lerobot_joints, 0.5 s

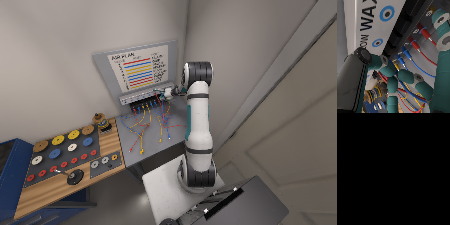R joints 26 41 100 -91 -39 -79, 726 -142 195, 70 37 -62, -71 48 -51, 10, tips 0 -10 129, 89 -29 145, 10 10 132, -10 11 132, -89 -29 145. Torso joints 798. Base. Camera 12 150 880, 57 -29 -77, -45 -89 0
{"j1.pos": 25.7, "j2.pos": 41.3, "j3.pos": 100.5, "j4.pos": -91.2, "j5.pos": -39.4, "j6.pos": -79.1, "grip.pos": 6, "thumb_x.pos": 0.0, "thumb_y.pos": -9.9, "thumb_z.pos": 128.9, "index_x.pos": 89.2, "index_y.pos": -28.9, "index_z.pos": 144.6, "middle_x.pos": 10.2, "middle_y.pos": 10.0, "middle_z.pos": 131.7, "ring_x.pos": -10.1, "ring_y.pos": 10.6, "ring_z.pos": 131.8, "little_x.pos": -89.4, "little_y.pos": -28.9, "little_z.pos": 145.2, "t1.pos": 798.1, "forward.pos": 0.0, "left.pos": 0.0, "turn_left.pos": 0.0}

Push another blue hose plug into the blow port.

{"j1.pos": 24.0, "j2.pos": 42.6, "j3.pos": 96.9, "j4.pos": -93.1, "j5.pos": -35.8, "j6.pos": -74.9, "grip.pos": 0, "thumb_x.pos": 0.0, "thumb_y.pos": -10.2, "thumb_z.pos": 129.6, "index_x.pos": 89.7, "index_y.pos": -29.1, "index_z.pos": 144.8, "middle_x.pos": 6.3, "middle_y.pos": 9.1, "middle_z.pos": 129.7, "ring_x.pos": -6.7, "ring_y.pos": 8.9, "ring_z.pos": 129.5, "little_x.pos": -90.1, "little_y.pos": -29.4, "little_z.pos": 145.0, "t1.pos": 798.1, "forward.pos": -0.1, "left.pos": 0.0, "turn_left.pos": 0.0}
